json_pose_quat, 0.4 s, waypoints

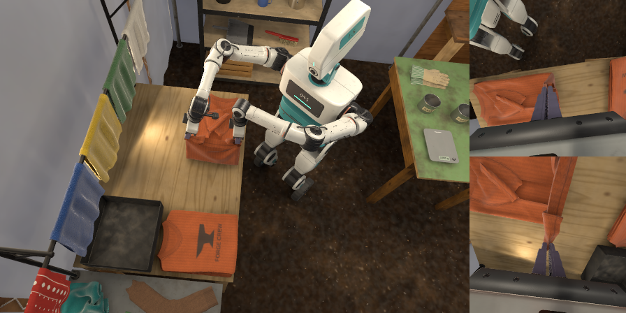R 607 -283 1026, 16 -20 -97, 75 66 -1, 7. L 451 -104 1023, -1 1 -100, 76 65 0, 3. Base. Camera 1028 365 2304, -35 -29 -89, -72 70 6
{"right": {"position": [0.607, -0.283, 1.026], "rotation": [0.115, 0.409, 0.903, -0.059], "gripper": 0.007}, "left": {"position": [0.451, -0.104, 1.023], "rotation": [0.006, -0.416, -0.909, -0.002], "gripper": 0.003}, "base": [0.000, 0.000, 0.000]}

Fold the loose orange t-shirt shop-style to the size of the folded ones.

{"right": {"position": [0.612, -0.280, 1.026], "rotation": [0.115, 0.405, 0.905, -0.058]}, "left": {"position": [0.455, -0.101, 1.022], "rotation": [0.006, -0.412, -0.911, -0.002], "gripper": 0.000}, "base": [-0.001, 0.000, -0.007]}
